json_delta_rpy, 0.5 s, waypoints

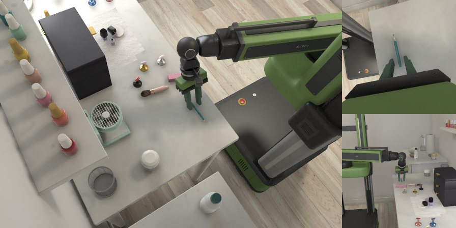R 153 517 19, -36 -1 -93, -2 100 0, 32. Camera -209 923 1005, 34 -28 -90, -53 -85 7

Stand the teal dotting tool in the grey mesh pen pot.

{"arm": {"position": {"x": -0.6, "y": 0.1, "z": -4.0}, "rotation": {"roll": -0.2, "pitch": -2.5, "yaw": 0.0}}}
